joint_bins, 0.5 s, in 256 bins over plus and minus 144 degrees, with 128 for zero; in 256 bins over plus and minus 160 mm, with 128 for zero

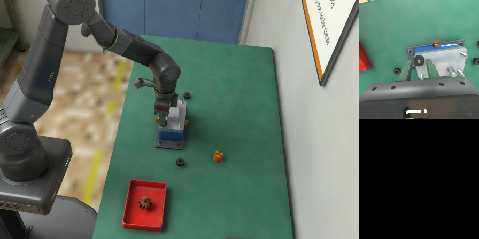R joints -38 38 93 0 49 -142, 472 234 115, 0 0 -100, 0 100 0, 34. Torso joints 513. Base. Camera 591 -696 1175, -4 66 -75, 99 14 6

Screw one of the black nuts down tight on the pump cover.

128 129 128 128 127 110 79 128 128 128 128
